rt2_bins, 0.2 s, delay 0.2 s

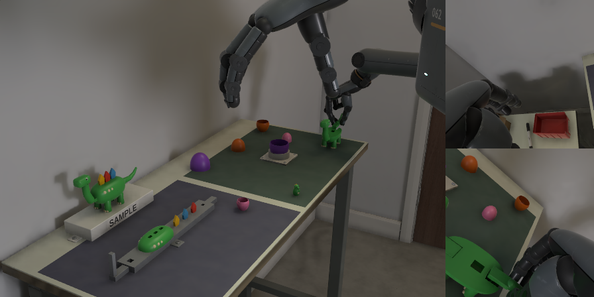R 93 -714 59, -5 1 -100, 82 -56 -4, 8, tips 17 34 124, 24 58 125, 6 59 125, -14 43 57. L 468 275 456, 0 0 -100, -100 0 0, 96, tips 17 13 122, 29 -106 123, 6 -107 125, -18 -107 121. Base. Camera 585 879 631, -7 -92 -38, -100 8 0

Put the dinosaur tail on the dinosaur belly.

0 128 128 128 128 128 128 255 128 128 128 128 128 128 128 128 128 128 128 128 128 128 128 128 128 128 0 128 128 128 128 128 128 128 128 128 128 128 128 128 128 128
